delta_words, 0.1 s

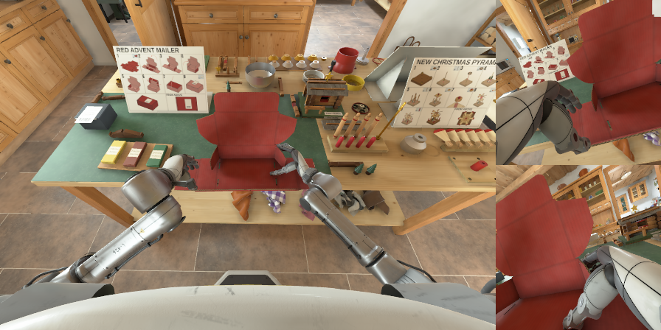R 108 631 478, -84 46 29, 18 -27 95, 98, tips 9 -6 134, 25 108 135, 6 109 135, -12 109 132. L -181 552 349, 24 95 19, 19 14 -97, 59, tips 12 -13 134, 25 -89 136, 6 -89 136, -11 -89 131. Base. Head 0 54. Camera 1428, 0 81 58, 100 0 0

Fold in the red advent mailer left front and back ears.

R left 1 down 10 tipaway 2 tipright 1 open 5t499490497i500499501m500500500r500500500 L down 1 away 1 tipaway 0 close 1t500500500i500500500m500501500r500501500 B500500500
